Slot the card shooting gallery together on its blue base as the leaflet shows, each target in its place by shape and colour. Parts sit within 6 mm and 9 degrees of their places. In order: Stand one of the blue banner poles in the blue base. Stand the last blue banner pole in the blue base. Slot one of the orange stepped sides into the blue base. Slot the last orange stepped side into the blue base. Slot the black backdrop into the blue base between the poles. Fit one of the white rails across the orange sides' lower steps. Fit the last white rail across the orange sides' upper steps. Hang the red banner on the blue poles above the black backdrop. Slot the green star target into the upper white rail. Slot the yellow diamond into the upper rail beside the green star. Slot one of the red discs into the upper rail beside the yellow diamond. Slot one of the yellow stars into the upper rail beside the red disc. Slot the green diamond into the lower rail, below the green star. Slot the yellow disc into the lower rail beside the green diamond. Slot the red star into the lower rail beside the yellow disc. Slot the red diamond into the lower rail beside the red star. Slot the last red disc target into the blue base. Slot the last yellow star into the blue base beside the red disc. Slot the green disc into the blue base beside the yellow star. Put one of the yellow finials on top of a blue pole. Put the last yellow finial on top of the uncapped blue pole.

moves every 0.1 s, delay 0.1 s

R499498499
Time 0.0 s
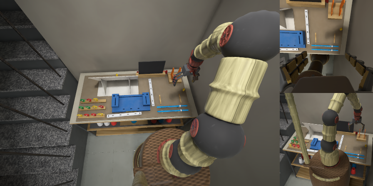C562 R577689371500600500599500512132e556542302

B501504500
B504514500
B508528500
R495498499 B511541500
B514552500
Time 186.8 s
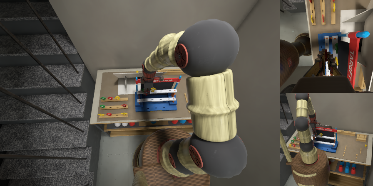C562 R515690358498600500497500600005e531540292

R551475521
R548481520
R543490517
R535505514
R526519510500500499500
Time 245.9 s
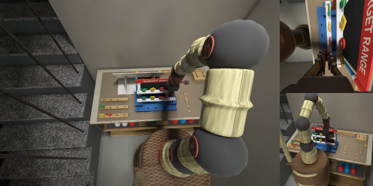C562 R554702356499600500498500600005e547545299

R516525510
R509528506
R503523501
R501514500
R500505500
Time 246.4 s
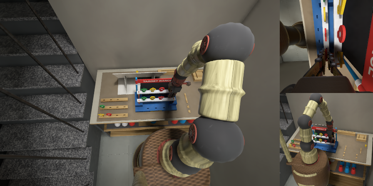C562 R558714359500600500498500600005e550552308

hold
R500499499
hold
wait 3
R499499499
hold
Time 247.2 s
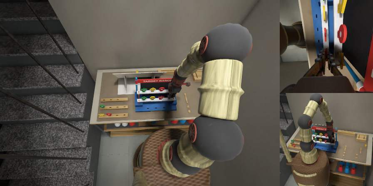C562 R558715359500600500498500600005e551553309

hold
R500498499
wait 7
R500500499
R500502499
R500503499
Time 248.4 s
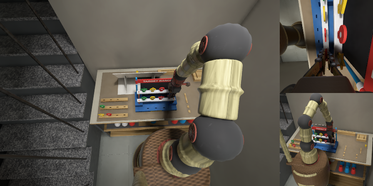C562 R558715359500600500498500600005e551553309

R500504499
R500504499
R500505499
R500504499
R500504499
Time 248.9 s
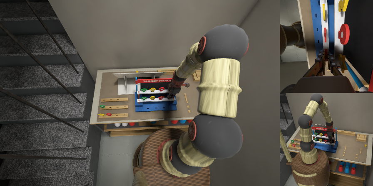C562 R558718359500600500498500600005e551555311

R500504499
R500505499
R500505499
R500505499
R500503499
